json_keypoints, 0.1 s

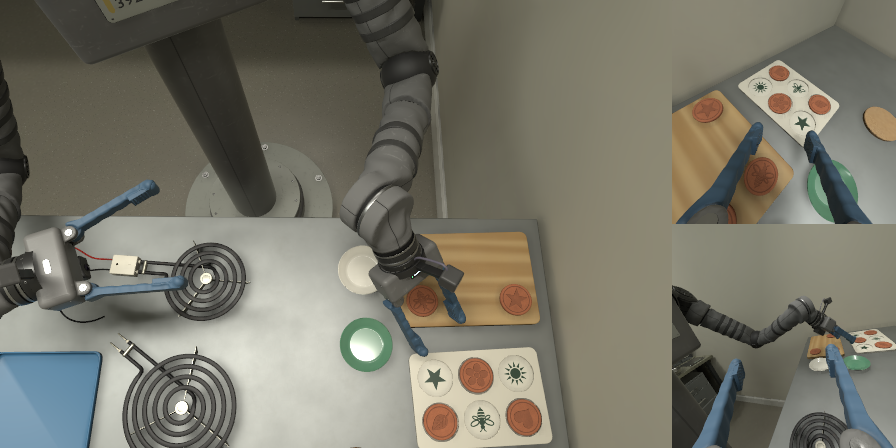R 406 -136 228, 7 100 -7, 99 -8 -13, 124. L 671 176 71, 67 16 -73, 23 -97 0, 65. Camera 683 -4 826, -30 14 -94, 43 90 0
{"right": {"points": [397.7, -255.0, 236.3, 335.0, -129.9, 237.4, 477.4, -141.3, 219.1]}, "left": {"points": [590.6, 157.1, 158.4, 681.0, 134.4, 71.5, 661.2, 217.3, 71.1]}}

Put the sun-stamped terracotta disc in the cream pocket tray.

{"right": {"points": [397.6, -254.8, 236.4, 335.0, -129.7, 237.4, 477.3, -141.1, 219.1]}, "left": {"points": [515.8, 184.1, 157.0, 606.2, 164.9, 69.4, 583.6, 247.0, 69.4]}}
